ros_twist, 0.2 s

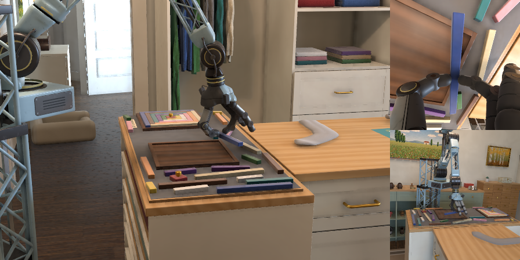R 553 -414 72, 13 -4 -99, 92 -37 13, 13, tips 0 -20 158, 30 113 166, 0 16 160, -30 106 170. Base. Camera -916 -1480 575, 75 60 -26, 63 -78 0

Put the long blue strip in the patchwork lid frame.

twist: {linear: {x: -0.087, y: -0.072, z: 0.002}, angular: {x: 0.03, y: 0.01, z: -0.96}}
gripper: {position: 0.000}
thumb: {thumb_x: 0.000, thumb_y: 0.000, thumb_z: 0.000}
index: {index_x: 0.000, index_y: 0.000, index_z: 0.000}
middle: {middle_x: 0.000, middle_y: 0.000, middle_z: 0.000}
ring: {ring_x: 0.000, ring_y: 0.000, ring_z: 0.000}
cmd_vel: {linear: {x: 0.000, y: 0.000}, angular: {z: 0.00}}
